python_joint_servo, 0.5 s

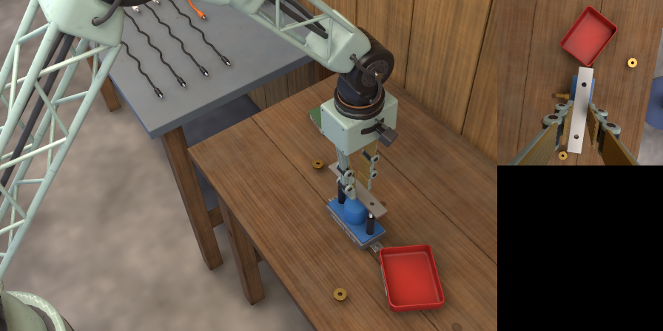R joints 4 38 103 0 39 -94, 792 -51 151, 0 -1 -100, -100 -1 0, 27. Torso joints 161. Camera 313 -652 1140, 24 60 -76, 86 -50 -12
arm.servo_j([0.064, 0.656, 1.806, -0.009, 0.677, -1.643])
arm.gripper.move(0.027)
torso.move(0.161)

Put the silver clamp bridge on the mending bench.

arm.servo_j([0.060, 0.761, 1.630, -0.001, 0.753, -1.645])
arm.gripper.move(0.017)
